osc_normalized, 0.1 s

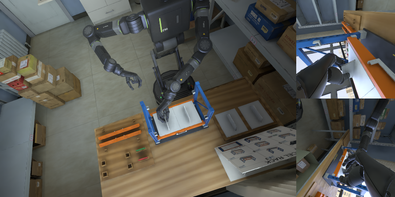R 335 -365 177, 76 0 -65, 1 100 1, 31, tips 15 24 125, 24 70 126, 6 69 125, -10 40 66, -22 39 59. L 610 -251 119, 83 -4 -55, 2 100 -5, 0, tips 15 -39 124, 23 -53 126, 6 -54 125, -10 -43 56, -22 -42 51. Base. Camera 931 -272 1069, -47 -4 -88, 28 94 -19

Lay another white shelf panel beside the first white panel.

[0.000, 0.000, 0.000, 0.000, 0.000, 0.000, 0.34, 0.000, 0.000, 0.000, 0.000, 0.000, 0.000, 0.000, 0.000, 0.000, 0.000, 0.000, 0.000, 0.000, 0.000, 0.000, -0.002, -0.007, -0.003, 0.010, 0.003, 0.000, 1.00, 0.000, 0.000, 0.000, 0.000, 0.000, 0.000, 0.000, 0.000, 0.000, 0.000, 0.000, 0.000, 0.000, 0.000, 0.000, 0.000, 0.000, 0.000]
